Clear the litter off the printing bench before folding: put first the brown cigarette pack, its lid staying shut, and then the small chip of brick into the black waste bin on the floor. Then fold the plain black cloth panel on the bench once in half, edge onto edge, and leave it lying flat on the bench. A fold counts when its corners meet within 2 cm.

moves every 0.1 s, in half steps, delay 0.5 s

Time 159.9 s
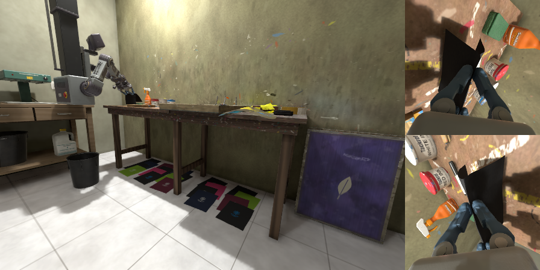C511 R315482670535573558462568437002e302420583 L290482685535573558538432563002e220420629

R480554466459500526500 L478554465457500526500
R482550471457498526500 L481548473457500526500
R485544474457498526500 L486544477457500526500
R488542478458500524500 L488542478460500525500
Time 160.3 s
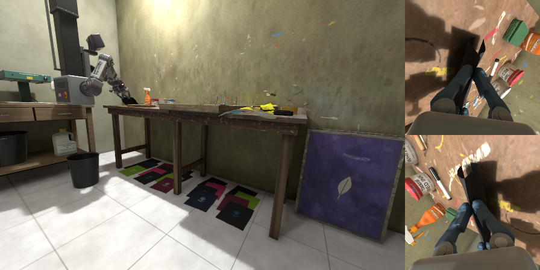C511 R308494659529583547457555429002e304420582 L283494674528583547543445571002e218419629

R489540480460500523500 L489542480462500523500
R490540483465500522500 L488540482465500522500
R491534485471500518500 L491534485471500518500
R494526489479500513500 L494526489478500512500
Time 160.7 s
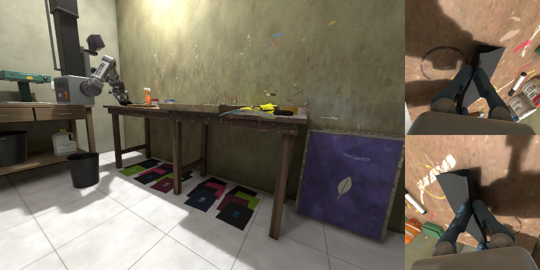C511 R305502655517594529451534419002e307422585 L280502669517594529548466581002e219421634

R496516494486500507500 L496516494486500507500
L497508497
hold
hold
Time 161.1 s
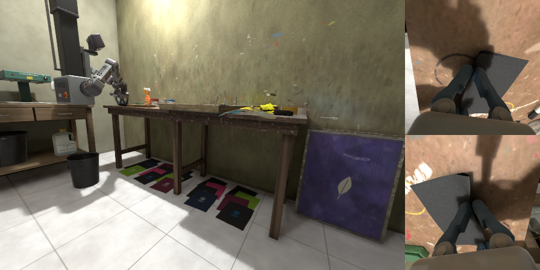C511 R303509651503600506449507414002e309428592 L278509666503600506551493586002e224427640

hold
R499502497500500500514 L498502499500500500514
hold
hold
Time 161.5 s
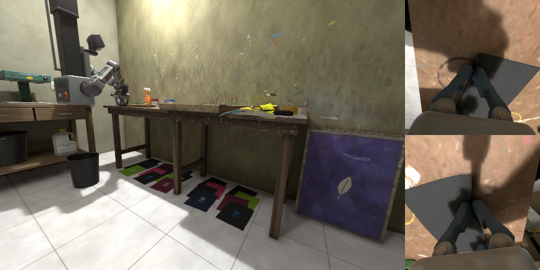C511 R303511650500600500449500414002e310430594 L278511665500600500551500586002e225429642

hold
L500502500
hold
R502498501 L500498500
R500488500 L500488500
R502472501 L500470500
